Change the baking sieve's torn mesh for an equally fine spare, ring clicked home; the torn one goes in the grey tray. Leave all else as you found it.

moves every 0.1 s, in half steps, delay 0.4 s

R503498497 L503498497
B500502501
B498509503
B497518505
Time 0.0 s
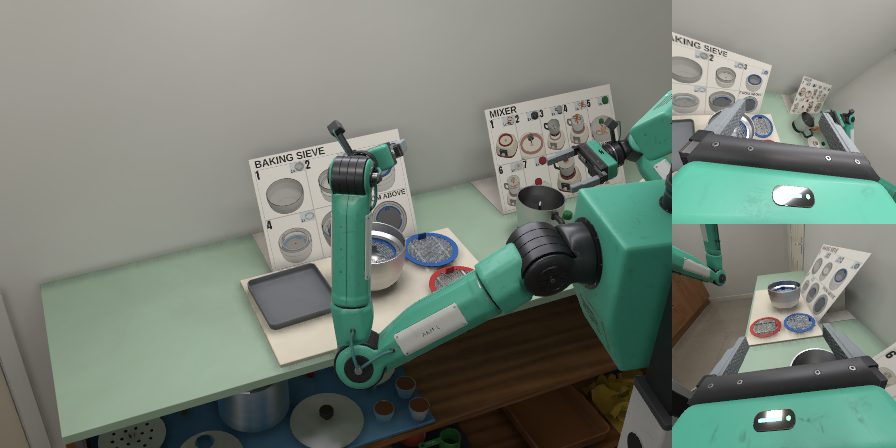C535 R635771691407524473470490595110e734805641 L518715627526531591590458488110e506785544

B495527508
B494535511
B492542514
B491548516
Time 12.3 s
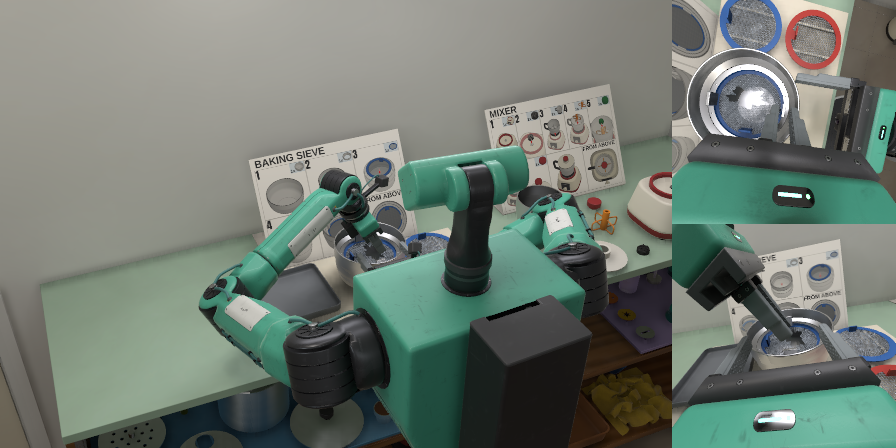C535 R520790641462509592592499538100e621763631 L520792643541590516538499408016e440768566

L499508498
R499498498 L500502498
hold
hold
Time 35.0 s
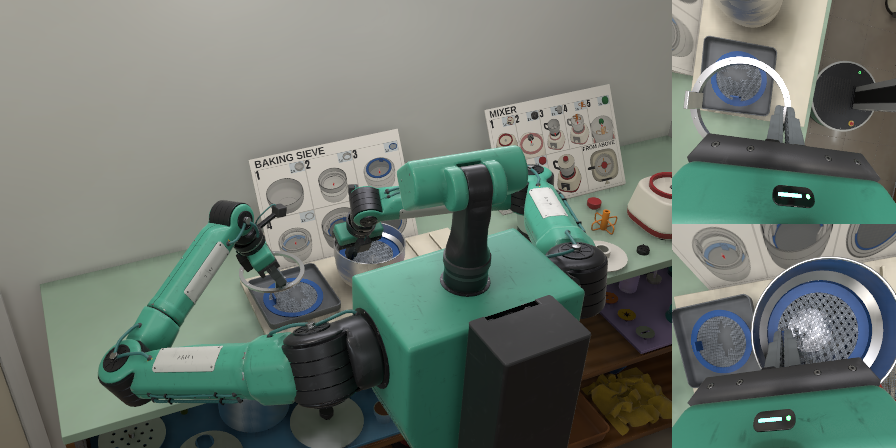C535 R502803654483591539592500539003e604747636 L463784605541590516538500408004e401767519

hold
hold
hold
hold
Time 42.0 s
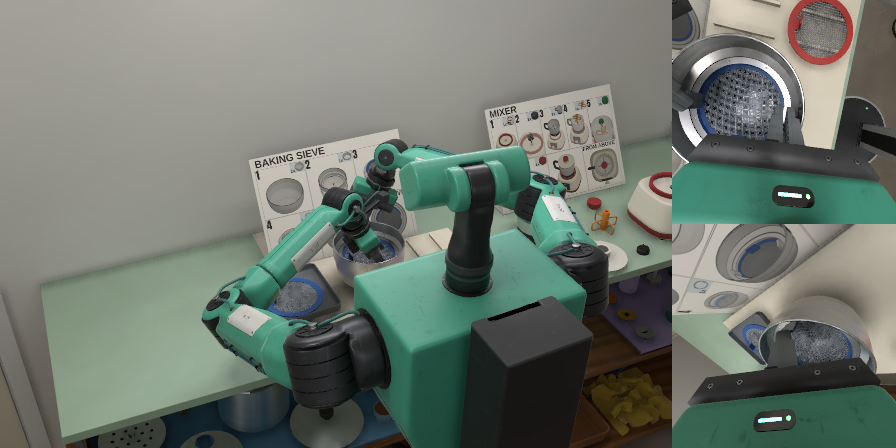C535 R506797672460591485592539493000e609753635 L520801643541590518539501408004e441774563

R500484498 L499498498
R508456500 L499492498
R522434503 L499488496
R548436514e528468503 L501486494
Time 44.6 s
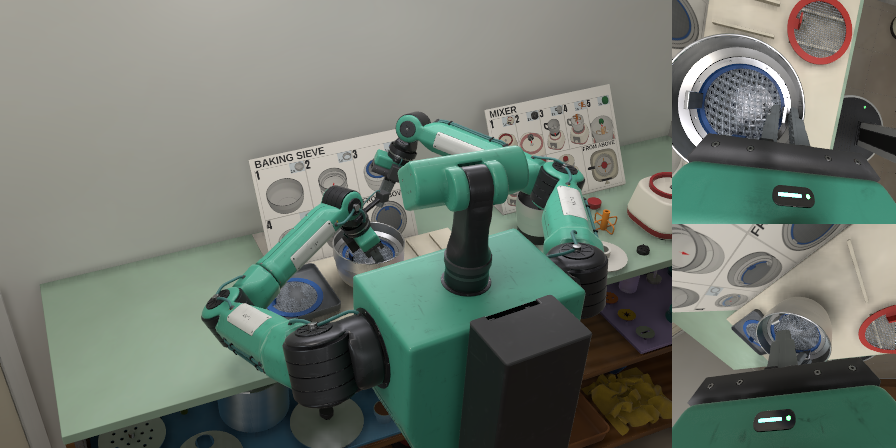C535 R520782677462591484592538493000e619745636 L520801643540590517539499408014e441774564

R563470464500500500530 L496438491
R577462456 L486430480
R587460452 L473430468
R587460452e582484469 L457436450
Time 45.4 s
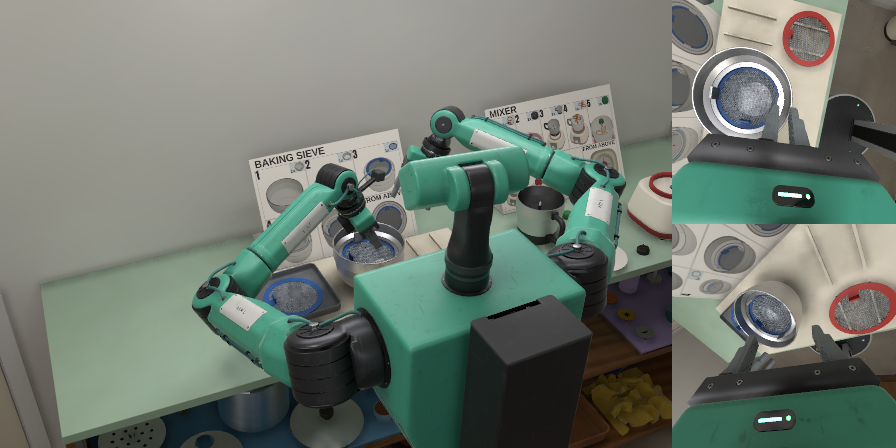C535 R544772665461591484592538493080e644742628 L515781637540590517539500408014e434765563

R510494492 L457472450
L475482469
L487490484
hold
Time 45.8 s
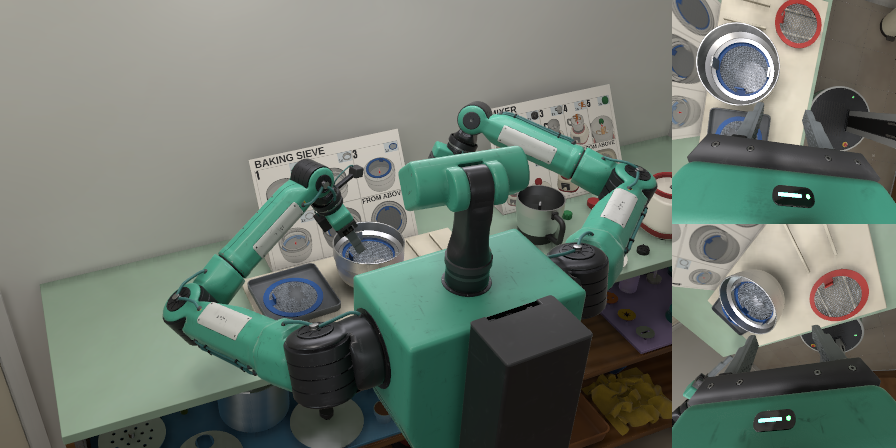C535 R554767660461591484592538493080e654740623 L502771622540590518540501408079e422764553

L497498495
hold
hold
hold
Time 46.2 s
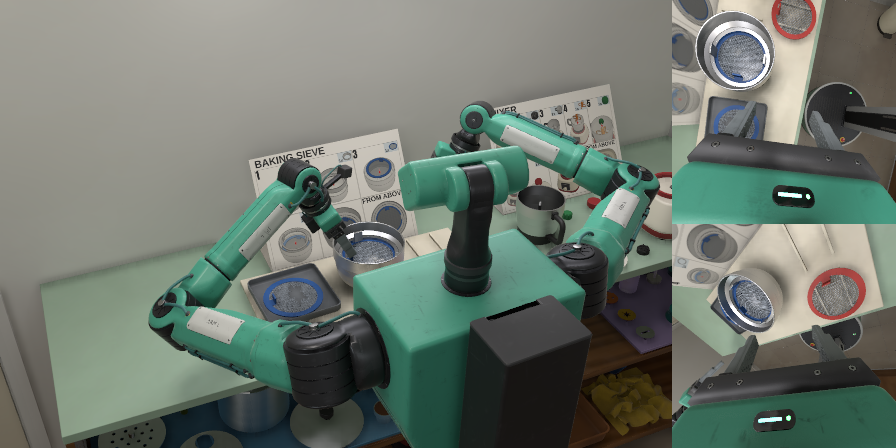C535 R555767660461591484592538493080e654740623 L499768618540590517539500408080e419763550

hold
hold
hold
hold
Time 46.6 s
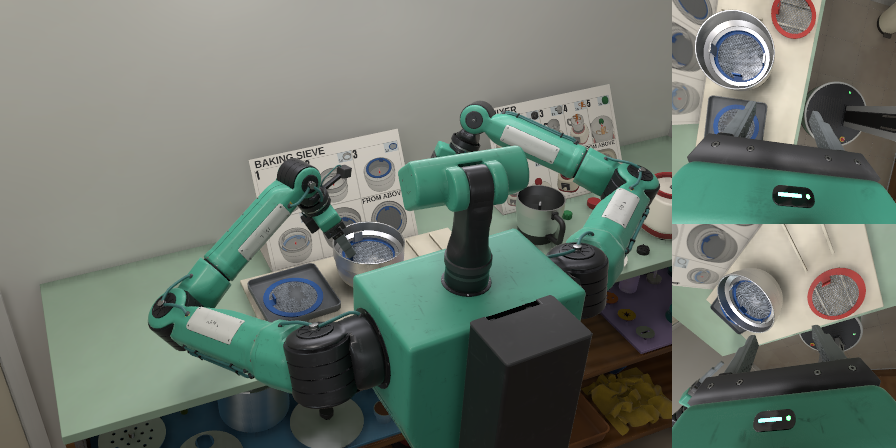C535 R555767660462591484592538493080e654740623 L498768618540590517539500408080e418763550

hold
hold
hold
hold
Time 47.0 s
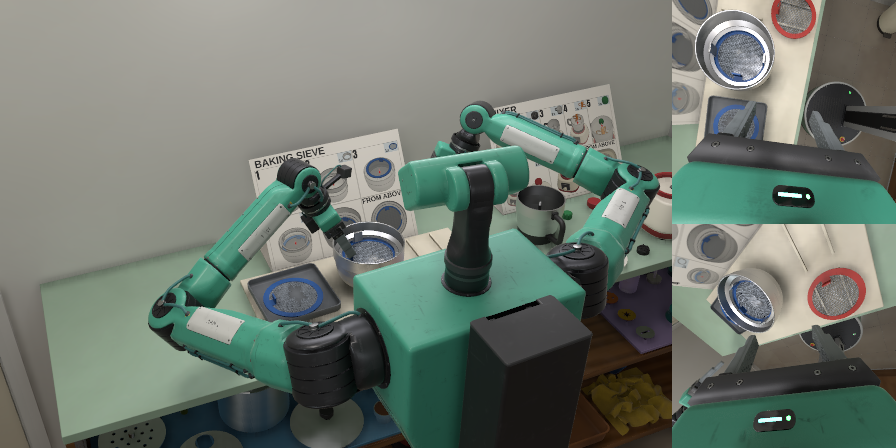C535 R555767660461591484592538493080e654740623 L498768618540590517539500408080e418763550

hold
hold
hold
hold
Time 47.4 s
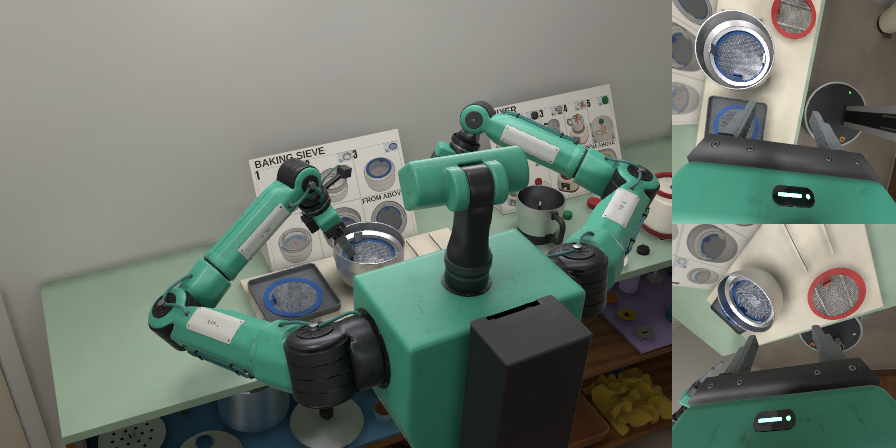C535 R555767660461591484592538493080e654740623 L498768618540590517539500408080e418763550

done
